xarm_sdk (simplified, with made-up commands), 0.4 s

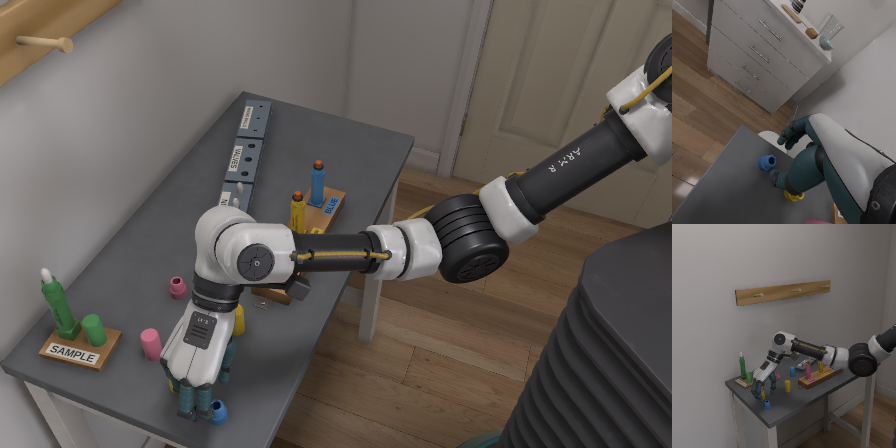R 596 -253 67, 0 0 -100, 70 71 0, 39, tips 15 20 124, 24 74 126, 6 74 125, -10 40 66, -22 39 59. Base. Camera 659 195 833, -32 -63 -71, -91 41 5
arm.set_servo_cartesian([595.8, -253.0, 67.0, -179.9, -0.1, 135.4])
arm.set_gripper_position(346)
arm.move_thumb(15.2, 19.8, 124.2)
arm.move_index(23.9, 73.6, 125.7)
arm.move_middle(6.4, 74.1, 125.2)
arm.move_ring(-9.6, 39.9, 65.9)
arm.move_little(-21.6, 38.9, 59.3)
base.move(0.0, 0.0, 0.0)

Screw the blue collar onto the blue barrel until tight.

arm.set_servo_cartesian([594.8, -253.2, 51.9, -180.0, 0.3, 135.4])
arm.move_thumb(15.4, 19.9, 124.2)
arm.move_index(23.1, 73.8, 125.6)
arm.move_ring(-9.6, 39.8, 65.9)
arm.move_little(-21.4, 38.9, 59.4)
base.move(-0.1, -0.2, 0.0)
